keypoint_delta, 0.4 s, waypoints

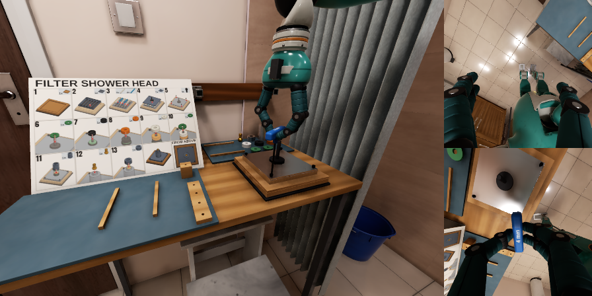R 118 94 333, -2 100 0, 71 1 -71, 10, tips 0 -14 145, 12 13 146, -12 14 146. L -298 -139 -91, 0 100 0, 62 0 78, 126, tips 0 75 145, 12 -74 147, -12 -74 147. Base. Head -52 22. Camera 250, 0 37 93, 100 0 0

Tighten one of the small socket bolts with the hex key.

R499499499507501492493500506t500519492i500483492m500485494 L500500500 B500500500
